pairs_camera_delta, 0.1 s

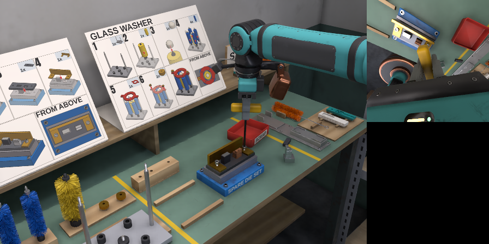R 178 -25 1143, 4 86 50, 13 -51 85, 19. Camera 749, -4 -87 -50

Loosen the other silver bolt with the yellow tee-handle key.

position x=+0 y=+4 z=+2 rotation rx=+0.2 ry=+11.5 rz=+6.6 grip=-19
